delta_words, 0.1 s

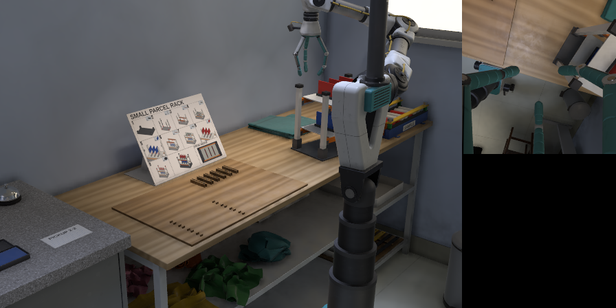R 308 538 2335, 0 100 1, 81 0 59, 72, tips 0 -43 199, 36 21 199, -37 21 200. Base. Camera 945, 0 36 93, 100 0 0

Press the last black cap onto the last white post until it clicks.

R left 10 up 4 near 8 tipaway 0 open 1t500500500i500500500m500500500 B500500500
